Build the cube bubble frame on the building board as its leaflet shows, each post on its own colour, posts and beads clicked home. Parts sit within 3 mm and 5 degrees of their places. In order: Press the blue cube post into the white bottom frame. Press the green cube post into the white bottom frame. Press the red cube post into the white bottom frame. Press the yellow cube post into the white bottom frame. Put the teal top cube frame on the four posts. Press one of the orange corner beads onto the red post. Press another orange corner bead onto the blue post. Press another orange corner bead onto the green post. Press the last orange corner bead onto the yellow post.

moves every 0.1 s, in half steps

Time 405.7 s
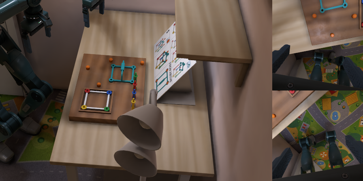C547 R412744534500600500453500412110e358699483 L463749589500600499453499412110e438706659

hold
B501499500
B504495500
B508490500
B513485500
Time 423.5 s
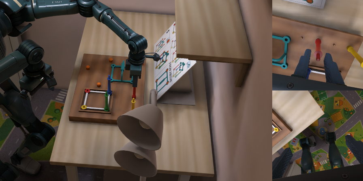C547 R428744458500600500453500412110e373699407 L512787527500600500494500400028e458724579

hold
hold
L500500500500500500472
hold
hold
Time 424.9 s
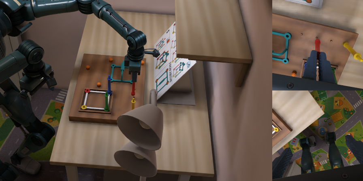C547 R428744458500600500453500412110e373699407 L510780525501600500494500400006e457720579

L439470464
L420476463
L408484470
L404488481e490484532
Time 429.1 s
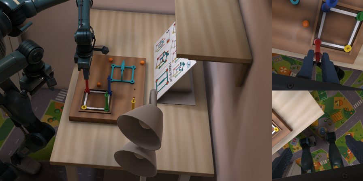C547 R428744458500600500453500412110e373699407 L459786533501600500494500400017e446721606

L500482500500500500511
L501462498
L513454478
L526460458e522474455
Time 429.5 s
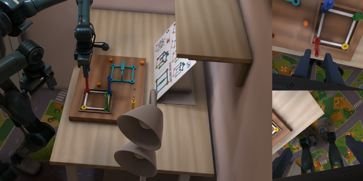C547 R428744458500600500453500412110e373699407 L460779531501600500495500400028e447719605

L546472437e531474434
L562484426e533482421
L573494423e532492415
L581500430e527500419
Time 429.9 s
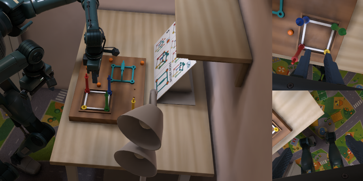C547 R428744458500600500453500412110e373699407 L472775517501600500494500400028e454715590

L587508438e521502420
L591512446
L596518455
L598526462
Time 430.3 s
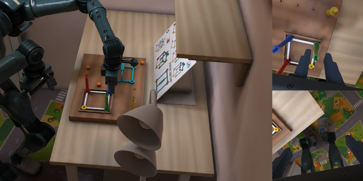C547 R428744458500600500453500412110e373699407 L491777505500600500494500400028e458717573

L596536473
L586544482
L564542492
L541536498
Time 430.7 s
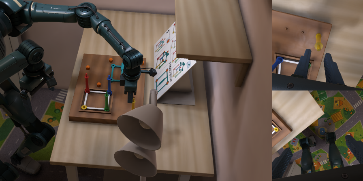C547 R428744458500600500453500412110e373699407 L508785501500600500494500400028e459724557

L521522501
hold
hold
hold
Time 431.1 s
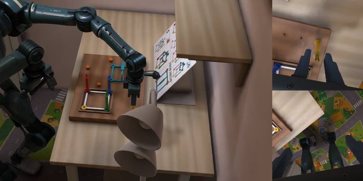C547 R428744458500600500453500412110e373699407 L511788501501600500494500400028e458726555

hold
hold
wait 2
L502500500498498500472
hold
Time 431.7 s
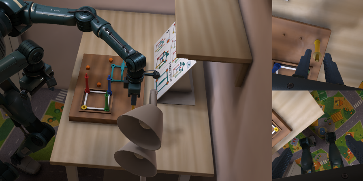C547 R428744458500600500453500412110e373699407 L511787501501600499495499400022e458726556

L500500500500500500500
hold
hold
hold
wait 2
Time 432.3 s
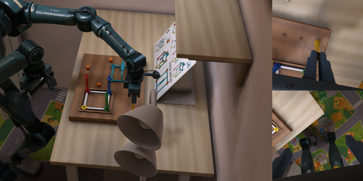C547 R428744458500600500453500412110e373699407 L511787501501600499495499400006e458726556

L500478500
L498458499e499474502
L482452488e499466502
L462460475
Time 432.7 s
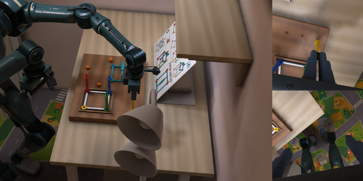C547 R428744458500600500453500412110e373699407 L509781500501600499495499400006e458721556

L437470465
L420476463
L408484472
L403488484
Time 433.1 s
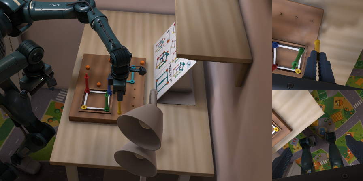C547 R428744458500600500453500412110e373699407 L494775493502600499495500400006e458717560

L401494501
L403498515e498482542
L405502531
L410506544
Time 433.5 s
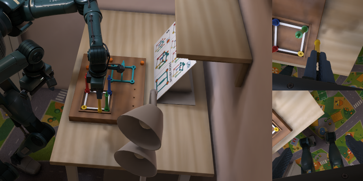C547 R428744458500600500453500412110e373699407 L473775495502600499495499400006e458714569

L421512555
L434518558
L455524549
L473526532
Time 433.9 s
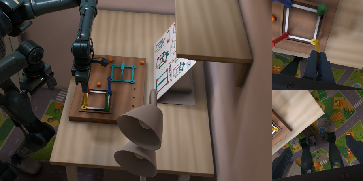C547 R428744458500600500453500412110e373699407 L459778506502600499495499400006e456715581

L487518516
hold
hold
hold
L500502500
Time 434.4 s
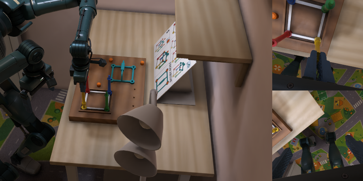C547 R428744458500600500453500412110e373699407 L458781508501600500495500400006e456716583

L498506500e500494498
L498508500
L500508498
L500510498
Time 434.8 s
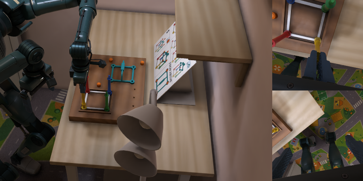C547 R428744458500600500453500412110e373699407 L457782508501600500495500400006e456716582

L500510500
L500510500
L500510500
L500510500
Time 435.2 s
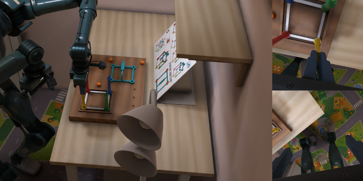C547 R428744458500600500453500412110e373699407 L457784508501600500495500400006e456717582

L500510500
L500510500
L500512500
L500516502
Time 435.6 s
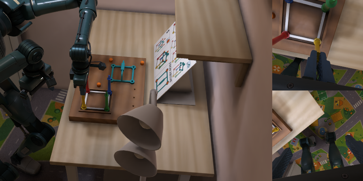C547 R428744458500600500453500412110e373699407 L457785507501600500495500400006e456717582

L500520502
L500522502
hold
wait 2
L500510502
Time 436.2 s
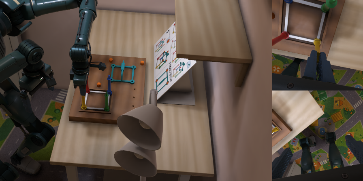C547 R428744458501600500453500412110e373699407 L457785507502600499495499400006e456718582

L500502502500500502511
hold
L500500500500500500500
hold
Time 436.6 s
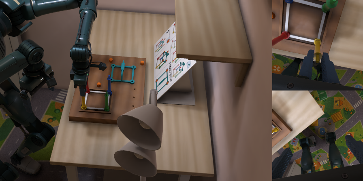C547 R428744458500600500453500412110e373699407 L458785508501600500495500400017e456718582

hold
hold
L500482500500500500523
L500462502500498500500
L510454514500486500500
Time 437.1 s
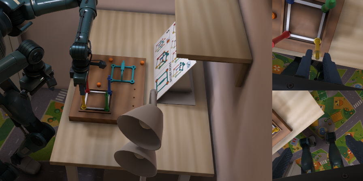C547 R428744458500600500453500412110e373699407 L458782508501600500495500400028e456716582

L519460526500472500500
L528472538500466500500
L534482545500464500500e486492541
L536490551500462500500
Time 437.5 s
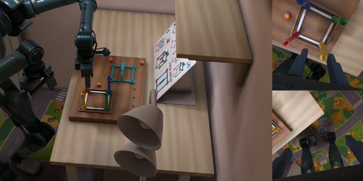C547 R428744458500600500453500412110e373699407 L463775515501600499518499402040e454714590

L538494550500462500500
L538496550500464500500
L538500550500464500500
L536502553500462500500
